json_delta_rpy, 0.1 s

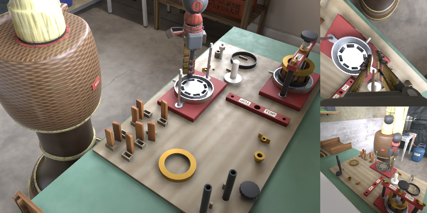R 526 149 833, 0 -2 -100, -40 92 -2, 13. Camera 663 -780 1530, -19 70 -69, 96 26 0

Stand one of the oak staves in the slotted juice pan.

{"arm": {"position": {"x": -10.3, "y": -5.2, "z": 9.7}, "rotation": {"roll": -0.1, "pitch": 0.1, "yaw": -2.3}, "grip": 0.17}}
